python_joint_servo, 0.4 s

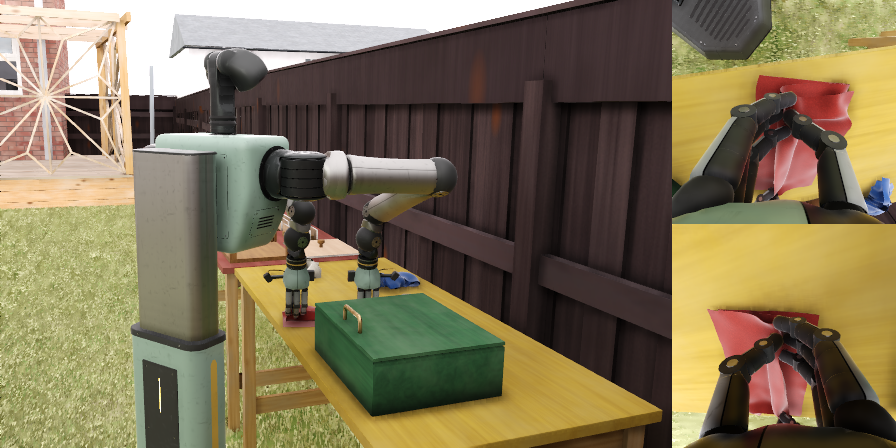R joints 91 42 -118 113 -56 -14 -64, 473 -178 37, 12 10 -99, -74 -65 -15, 0, tips 0 -10 145, 23 -2 145, 0 6 149, -23 -1 145. L joints 94 -6 -120 113 -69 -11 69, 344 -11 39, 11 11 -99, 74 66 15, 0, tips 0 8 145, 23 4 145, 0 -8 148, -23 3 145. Torso joints 786. Base. Camera -1117 -1084 634, 83 53 -18, 54 -84 1
right.servo_j([1.588, 0.729, -2.061, 1.970, -0.981, -0.246, -1.119])
right.gripper.move(0.000)
right.move_thumb(0.000, -0.010, 0.145)
right.move_index(0.023, -0.002, 0.145)
right.move_middle(0.000, 0.006, 0.149)
right.move_ring(-0.023, -0.001, 0.145)
left.servo_j([1.635, -0.097, -2.092, 1.976, -1.204, -0.197, 1.200])
left.gripper.move(0.000)
left.move_thumb(0.000, 0.008, 0.145)
left.move_index(0.023, 0.004, 0.145)
left.move_middle(0.000, -0.008, 0.148)
left.move_ring(-0.023, 0.003, 0.145)
torso.move(0.786)
base.move(0.000, 0.000, 0.000)

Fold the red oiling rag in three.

right.servo_j([1.561, 0.786, -2.079, 2.005, -0.936, -0.291, -1.163])
right.move_thumb(0.000, -0.002, 0.141)
right.move_middle(0.000, -0.004, 0.144)
left.servo_j([1.603, -0.155, -2.105, 1.947, -1.220, -0.216, 1.239])
left.move_thumb(0.000, 0.000, 0.142)
left.move_middle(0.000, 0.000, 0.145)
